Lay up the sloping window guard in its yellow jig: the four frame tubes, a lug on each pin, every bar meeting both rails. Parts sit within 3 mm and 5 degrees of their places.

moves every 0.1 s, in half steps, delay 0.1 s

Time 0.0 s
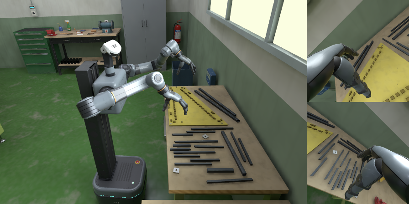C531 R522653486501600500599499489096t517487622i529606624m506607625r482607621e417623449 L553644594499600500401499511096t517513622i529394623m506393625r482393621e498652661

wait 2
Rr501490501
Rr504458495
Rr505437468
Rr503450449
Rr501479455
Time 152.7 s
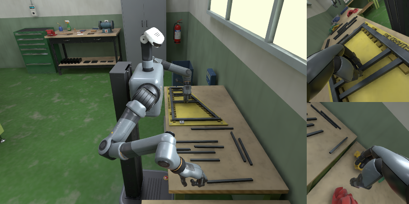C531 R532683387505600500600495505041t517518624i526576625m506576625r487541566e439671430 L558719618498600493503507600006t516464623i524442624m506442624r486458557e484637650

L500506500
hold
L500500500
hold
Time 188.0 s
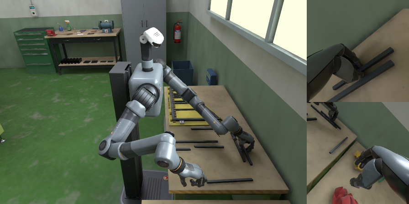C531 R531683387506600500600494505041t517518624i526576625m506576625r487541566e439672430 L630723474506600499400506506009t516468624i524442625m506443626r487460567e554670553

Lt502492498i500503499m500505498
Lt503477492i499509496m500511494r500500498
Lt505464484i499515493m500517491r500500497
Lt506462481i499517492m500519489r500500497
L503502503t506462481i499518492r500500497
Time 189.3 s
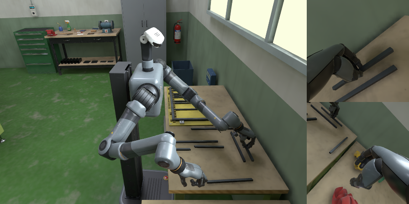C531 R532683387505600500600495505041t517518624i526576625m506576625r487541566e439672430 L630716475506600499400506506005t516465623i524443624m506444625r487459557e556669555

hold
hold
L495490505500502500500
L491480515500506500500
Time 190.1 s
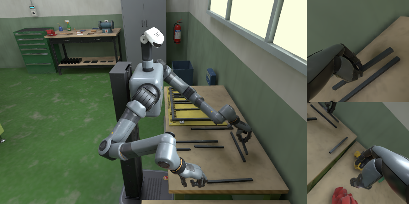C531 R532683387505600501600495505041t517518624i526576625m506576625r487541566e439672430 L624709487506600498402507521005t516465623i524443624m506444625r487458557e556675574

L443494612502536501500e465522642
L441496613502538501500e456508640
L439500613502538501500e448494640
L441500613500538500500e443478637
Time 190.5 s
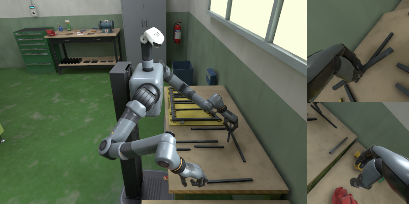C531 R532683387505600501600495505041t517518624i526576625m506576625r487541566e439671430 L611709511506600497412507547005t516465623i524443624m506444625r487458557e546677604

L441500615501538502500
L441498615501538502500
L441498613501540502500
L440500611502540501500
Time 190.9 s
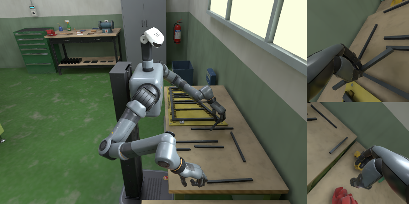C531 R532683387505600500600495505041t517518624i526576625m506576625r487541566e439672430 L598709536505600495429507570005t516465623i524443624m506444625r487458557e531665632

L441498613502538499500
L442498610500536500500
L447500603501534502500
L452500593501532502500
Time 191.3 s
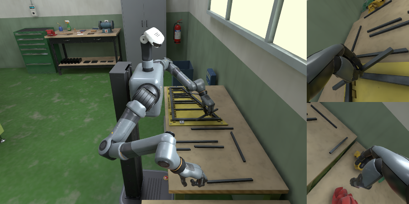C531 R532683387505600500600495505041t517518624i526576625m506576625r487541566e439672430 L585709559504600495450507587005t516465623i524443624m506444625r487458557e518636648

L460500583501528502500
L463498578502526501500
L464498576502524501500
L464500576501524502500
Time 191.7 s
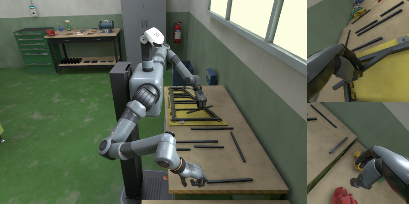C531 R532683387505600500600495505041t517518624i526576625m506576625r487541566e439672430 L577709576503600495468506595005t516465623i524443624m506444625r487458557e514610647

L461498581501526502500
L460496585500528500500
L458498590500530500500
L455504595500532500500
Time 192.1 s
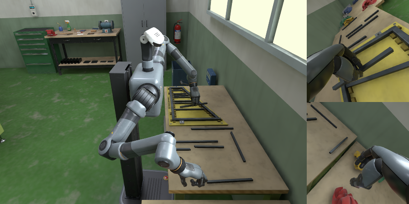C531 R532683387505600500600495505041t517518624i526576625m506576625r487541566e439672430 L567709594502600494489506599005t516465623i524443624m506444625r487458557e512597643

L461510581501526502500
L472516559501518502500
L483518536501510502500
L494514516
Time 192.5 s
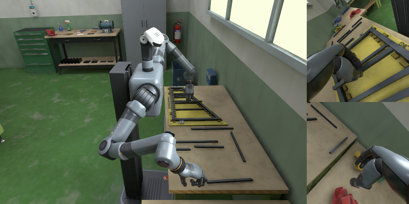C531 R532683387505600500600495505041t517518624i526576625m506576625r487541566e439672430 L561712607501600493503507600005t516465623i524443624m506444625r487458557e511597643

L499506504500502500500
hold
hold
L500500500
L500508500502498499500
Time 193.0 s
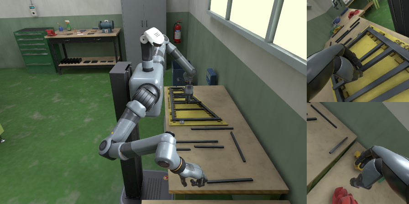C531 R532683387505600500600495505041t517518624i526576625m506576625r487541566e439672430 L560713608501600493504507600005t516465623i524443624m506444625r487458557e512598644

L498514499501498498500
L493512498
L492508500500500500500
L496508501501500502500
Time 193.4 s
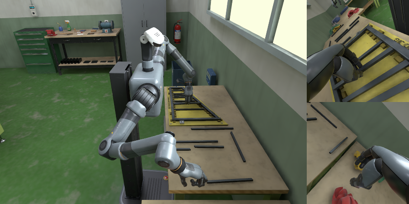C531 R532683387505600500600495505041t517518624i526576625m506576625r487541566e439672430 L560716608502600494503506600005t516465623i524443624m506444625r487458557e512599644

L501508504501500504500
L502508508500500506500
L501508510
L500508508
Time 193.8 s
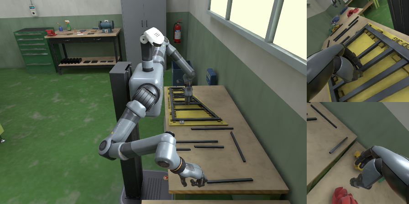C531 R532683387505600500600495505041t517518624i526576625m506576625r487541566e439672430 L560718609498600494503506600005t516465623i524443624m506444625r487458557e512603646

L499508504
L500508500
L500508500
hold
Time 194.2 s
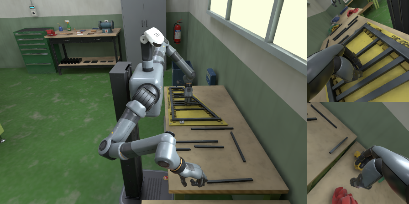C531 R532683387505600500600495505041t517518624i526576625m506576625r487541566e439672430 L559720610498600494503506600005t516465623i524443624m506444625r487458557e512604646

hold
hold
L500500500t503480493i499510496m500510495
Lt500499500i500501500m500501500
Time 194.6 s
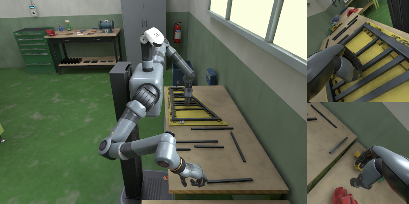C531 R532683387505600500600495505041t517518624i526576625m506576625r487541566e439672430 L559721610498600494503506600006t516465623i524443624m506443625r487458557e512605646

Lt500501500i500499500m500499500
L500496500t500501500i500498500m500499500
L500482500t500501499i500498499m500498499
L501468498t500502499i500498499m500498499
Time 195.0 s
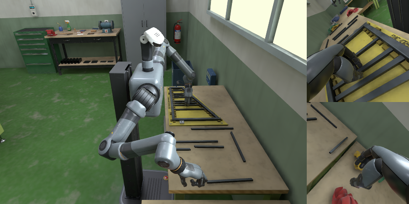C531 R532683387505600500600495505041t517518624i526576625m506576625r487541566e439672430 L560719610498600494503506600010t515468624i525441624m506441625r487458557e512603646

L504454491500496500500t501504500i500495500m500494500r500501504
L508448477500492500500t501503500m500495500r500502506
L523462453500484500500r500502506
L535478429501474502500r500500506
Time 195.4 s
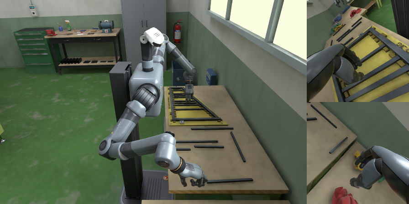C531 R532683387505600500600495505041t517518624i526576625m506576625r487541566e439672430 L562710604499600494497506600019t516471623i525436624m506436625r487460562e511596643

L544492410501468502500t500499500r500500504
L550498400500464500500
L544500410499468498500r500500501
L536498426499474496500
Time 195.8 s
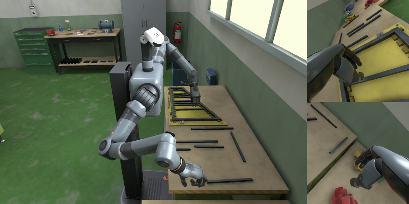C531 R532683387505600500600495505041t517518624i526576625m506576625r487541566e439672430 L572709585499600495473504596018t516471623i525436624m506436625r487460566e513602645

L531500438497476497500
L529500438498478499500
L531500436499478498500
L533500436499476498500e504600514
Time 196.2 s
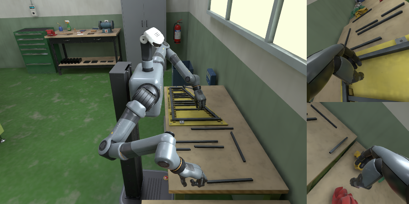C531 R532683387505600500600495505041t517518624i526576625m506576625r487541566e439672430 L579709571500600495457505590018t516471623i525436624m506436625r487460566e514617649

Re502500499 L533500436499476498500e505616505
L540500423499470498500
L551500404501462498500
L558502392501458498500
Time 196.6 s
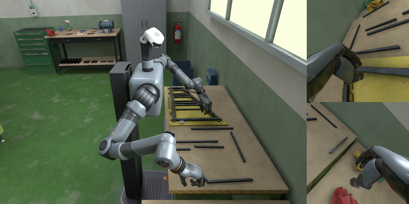C531 R532683387505600500600495505041t517518624i526576625m506576625r487541566e439672430 L587709554501600495438505579018t516471623i525436624m506436625r487460566e518647646

L559502385499458498500
L557500386501458498500
L555500386501458498500
L554500384501458498500
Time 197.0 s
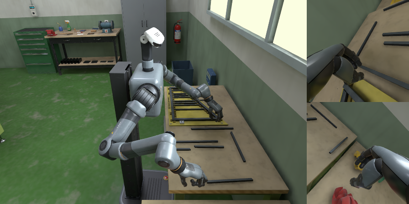C531 R532683387505600500600495505041t517518624i526576625m506576625r487541566e439672430 L600709530503600496417505556018t516471623i525436624m506436625r487460566e534674623

L555502386501460498500
L555502386501460498500
L554502384501460498500
L551506389501462498500
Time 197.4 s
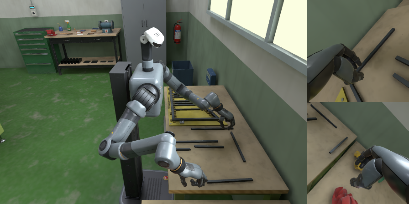C531 R532683387505600500600495505041t517518624i526576625m506576625r487541566e439672430 L613709505504600498404505529018t516471623i525436624m506436625r487460566e547681593

L547514397501464498500e538482370
L536524418499470498500
L525530446499480498500
L514530474501490498500
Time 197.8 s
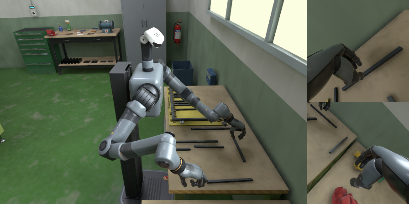C531 R532683387505600500600495505041t517518624i526576625m506576625r487541566e439672430 L621713487505600499400505507018t516471623i525436624m506436625r487460566e553677570

L506522490
L502514499500498500500
hold
L500502500
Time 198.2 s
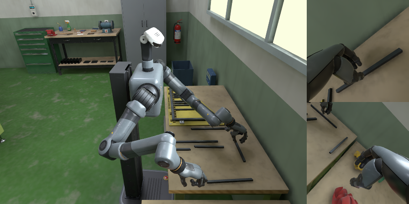C531 R532683387505600500600495505041t517518624i526576625m506576625r487541566e439672430 L622716486505600500400505505018t516471623i525436624m506436625r487460566e552677568

hold
hold
L498506501
L498516501499502498500
L500524500
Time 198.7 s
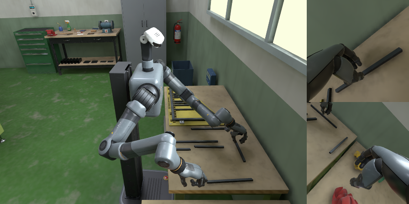C531 R532683387505600500600495505041t517518624i526576625m506576625r487541566e439672430 L622718486506600499400506505018t516471623i525436624m506436625r487460566e552678568

L500528500
L500526500
L500522500
L500514500
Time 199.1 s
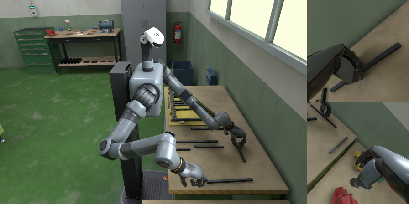C531 R532683387505600500600495505041t517518624i526576625m506576625r487541566e439672430 L622723486506600499400506505018t516471623i525436624m506436625r487460566e551679568

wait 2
Lt501501501
Lm500501500
Lt501496500i500504500m500505500
L501508502t501495500
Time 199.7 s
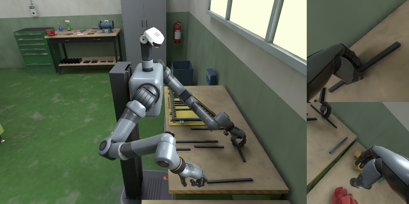C531 R532683387505600500600495505041t517518624i526576625m506576625r487541566e439672430 L622723486506600499400506506018t516470623i525436624m506436625r487460566e551679568

Li500504500m500505500
Lt500495500m500501500
L502508501t500494500i500499500
Lt501494500
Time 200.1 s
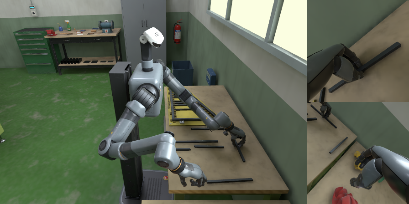C531 R531683387506600500600494505041t517518624i526576625m506576625r487541566e439672430 L622723486506600499400506506011t516467624i525440625m506440625r487460566e551679568

Lt501496499i500501500m500502499
Lt503482493i499509497m500509496r500500499
L503506503t505469486i499516495m500515493r500500497
L503500503t506462480i499518492m500518490
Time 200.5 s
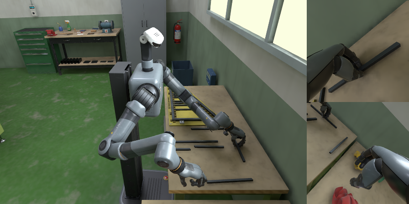C531 R531683387506600500600494505041t517518624i526576625m506576625r487541566e439672430 L622724486506600499400506506006t516464623i525441624m506441624r487460565e551679568

L503486503t506464481r500500497
L502470501t506464481r500500497
L499460498r500500497
L498460499r500500497e511488501
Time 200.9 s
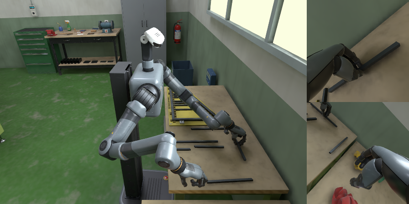C531 R532683387505600500600495505041t517518624i526576625m506576625r487541566e439672430 L622719486506600499400506506006t516463623i525441624m506441624r487460561e551678568

L500472500e509490502
L500488500t506465482r500499497e504496501
hold
hold
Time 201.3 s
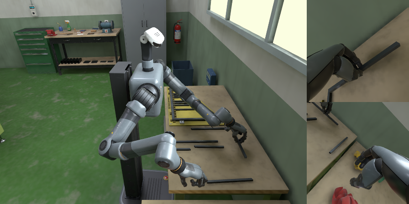C531 R532683387505600500600495505041t517518624i526576625m506576625r487541566e439672430 L622716486506600499400506506006t516463623i525441624m506441624r487459558e553677569

L498488507500502500500i499518492m500518490r500499499
L491478515500506500500e510494528
L477470537500516500500e506500561
L463468564500528500500e493510591
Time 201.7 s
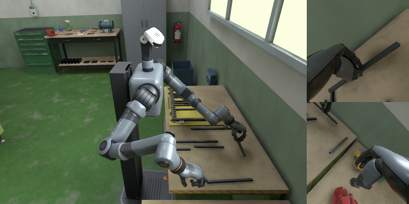C531 R532683387505600501600495505041t517518624i526576625m506576625r487541566e439672430 L620712489506600499401506512005t516463623i525441624m506441624r487458557e553677575

L451474589500540500500e476512622
L441484605500548500500e463504642
L435492612502550499500e451490652
L433498615502552501500e441470652
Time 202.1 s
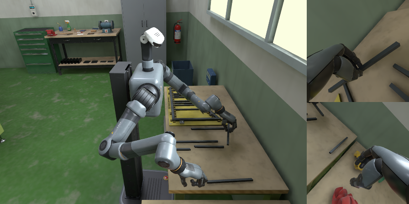C531 R532683387505600501600495505041t517518624i526576625m506576625r487541566e439672430 L609709508506600497408507539005t516463623i525441624m506441624r487458557e549679596

L433498613501554502500e435448645
L433498615501554502500e431422640
L433498615502554499500e430396628
L433498613502554499500e435368612
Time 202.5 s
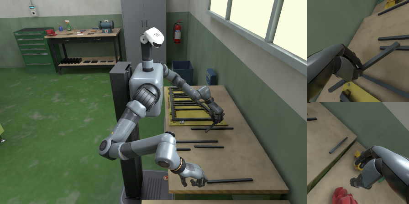C531 R532683387505600500600495505041t517518624i526576625m506576625r487541566e439672430 L593709535505600495434507575005t516463623i525441624m506441624r487458557e531662634

L432498611501554502500
L434500610501552502500
L444498600501546502500
L453498589502540501500
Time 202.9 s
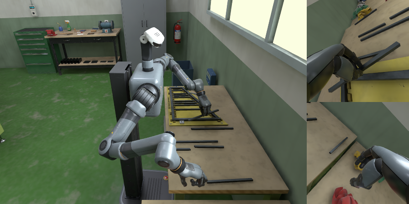C531 R532683387505600500600495505041t517518624i526576625m506576625r487541566e439672430 L579709558503600494466507594005t516463623i525441624m506441624r487458557e520628648

L454500585502538501500e468408502
L452504585501540502500
L452508585501540502500
L464510565500532500500
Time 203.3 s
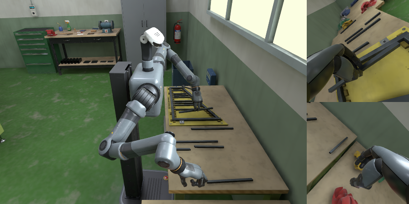C531 R532683387505600500600495505041t517518624i526576625m506576625r487541566e439672430 L570710574502600494491506599005t516463623i525441624m506441624r487458557e515613648

L476514543501520502500
L488514524501510502500
L496512509
hold
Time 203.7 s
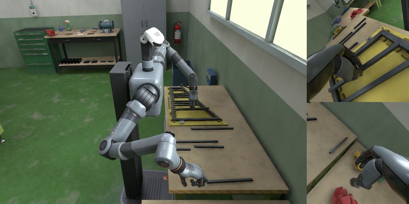C531 R532683387505600500600495505041t517518624i526576625m506576625r487541566e439672430 L565713583501600494504506600005t516463623i525441624m506441624r487458557e514609647

hold
hold
L498506501
L498512501499500498500
L496512501
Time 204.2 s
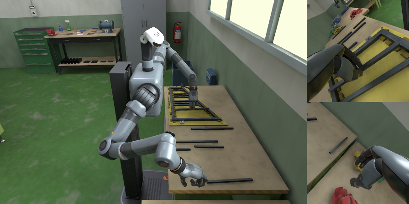C531 R532683387505600500600495505041t517518624i526576625m506576625r487541566e439672430 L565715583500600494504506600005t516463623i525441624m506441624r487458557e514611648

L494508502
L494508502501500502500
L498508501501500504500
L502506506501500504500
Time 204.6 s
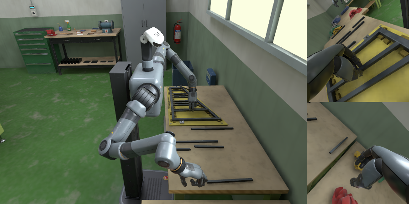C531 R532683387505600500600495505041t517518624i526576625m506576625r487541566e439672430 L564717583500600494504506600005t516463623i525441624m506441624r487458557e514613648

L501506510
L500508508
L499510504
L501508502
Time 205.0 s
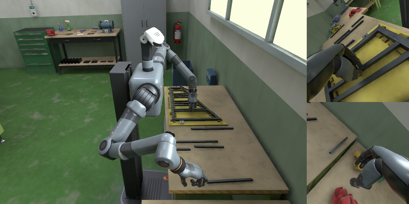C531 R532683387505600500600495505041t517518624i526576625m506576625r487541566e439672430 L564719585499600494504506600005t516463623i525441624m506441624r487458557e514615649

L500506500
L500504500
hold
hold
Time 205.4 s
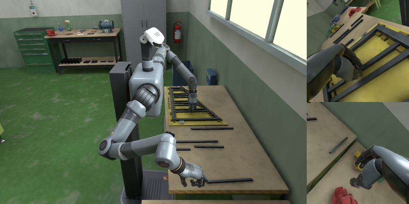C531 R532683387505600500600495505041t517518624i526576625m506576625r487541566e439672430 L564721585499600494504506600005t516463623i525441624m506441624r487458557e514616649

hold
L500502500501500502500t504473488i499515494m500514493r500499500
Lt501491497i500505498m500505498r500499500
L501498502t500501500i500499500m500499500r500501500
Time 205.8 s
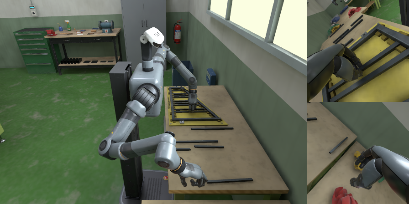C531 R532683387505600500600495505041t517518624i526576625m506576625r487541566e439672430 L564721584498600494504506600006t516464623i525441624m506441624r486457557e514617649

L501494502t500501500i500499500r500501500
L500482500t500501500i500498500m500499500
L499468498t500502500i500498500m500498500
L504456491t500506500i500496500m500496500r500500502
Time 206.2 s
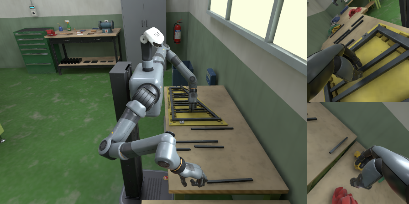C531 R532683387505600500600495505041t517518624i526576625m506576625r487541566e439672430 L564717585498600494504506600011t516466623i525438624m506439625r487458557e514613648

L511450480t501505500m500497500r500501505
L529460459498502501500i500499500r500501505
L544478439498506501500r500501506
L558492421500506500500r500501505
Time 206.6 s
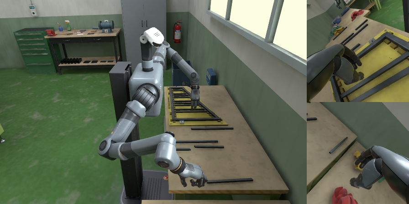C531 R531683387505600500600494505041t517518624i526576625m506576625r487541566e439672430 L570709576498600494506506600018t516471623i525436624m506436625r487459563e516617649

L565498410499504498500
L570498403499506498500r500500502
L571498401499506498500
L569498401499506498500
